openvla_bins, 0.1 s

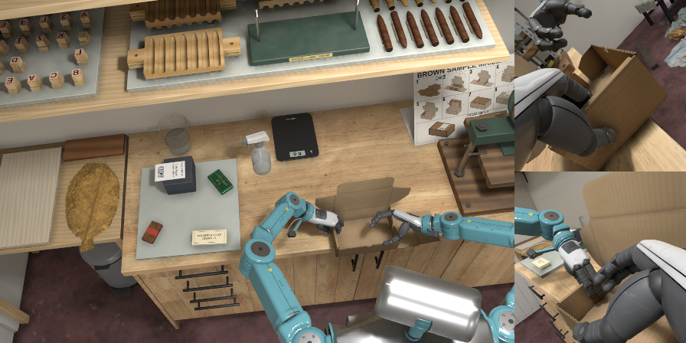R 402 203 1655, -74 61 28, -48 -78 40, 55, tips 15 12 124, 21 81 125, 4 82 125. L 262 210 1779, 32 51 80, -95 12 30, 3, tips 16 -40 123, 20 -60 125, 4 -57 125. Base. Camera 1676, -8 -53 -84

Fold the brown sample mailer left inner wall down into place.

130 128 128 118 127 138 146 128 128 128 128 128 128 128 128 128 128 128 128 128 128 128 0 128 128 128 128 128 128 128 128 128 128 128 128
